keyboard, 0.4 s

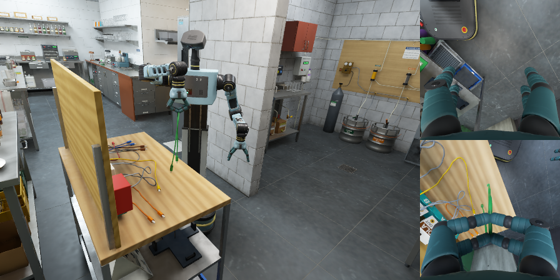R -143 337 1125, 1 100 0, 98 -1 22, 0, tips 19 -6 108, 19 6 109, -19 7 109, -19 -6 109. L 232 706 1377, 0 100 0, 100 0 -6, 112, tips 19 66 131, 19 -66 131, -19 -66 131, -19 66 131. Base. Camera 1540, 2 39 92, 100 -5 0

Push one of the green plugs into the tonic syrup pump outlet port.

-
